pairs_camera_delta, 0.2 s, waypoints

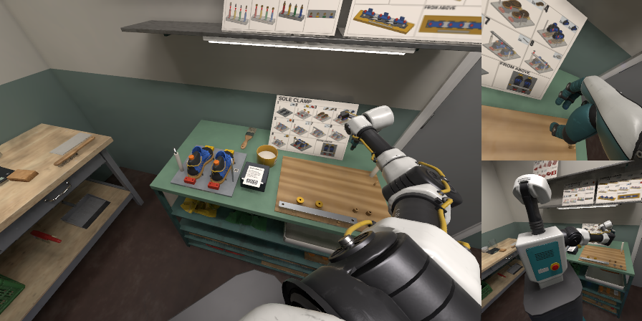R 516 -73 809, 1 70 71, 58 -58 57, 32, tips 15 23 124, 24 70 125, 6 71 125, -10 40 66, -22 39 59. Base. Head -30 45. Camera 710, 0 -71 -71

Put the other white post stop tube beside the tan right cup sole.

position x=+1 y=+0 z=+0 grip=-1 thumb thumb_x=+0 thumb_y=+0 thumb_z=+0 index index_x=+0 index_y=+0 index_z=+0 middle middle_x=+0 middle_y=+0 middle_z=+0 ring ring_x=+0 ring_y=+0 ring_z=+0 little little_x=+0 little_y=+0 little_z=-1 | base forward=-24 left=-26 turn_left=-0.1 | head pan=+0.1 tilt=+0.0
